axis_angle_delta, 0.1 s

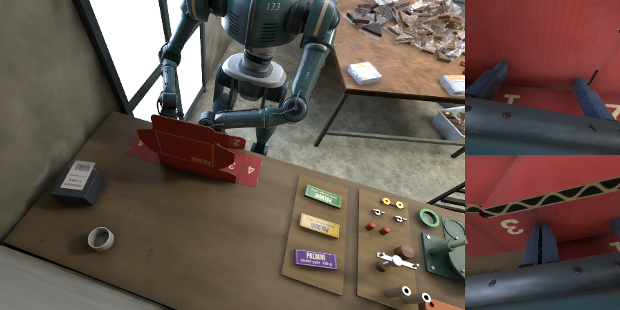R 467 -209 18, 47 7 -88, -13 99 0, 2. L 478 -42 17, 30 -1 -96, 4 100 0, 99. Base. Camera 951 214 878, -54 -15 -83, -36 93 6

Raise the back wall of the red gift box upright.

right position: 0.3 0.1 -1.0; rotation: 0.40 0.92 0.04 0.8; gripper: 0.0
left position: -1.0 1.0 1.1; rotation: 0.70 0.08 -0.71 1.4; gripper: 5.9
base: 0.0 0.0 0.0
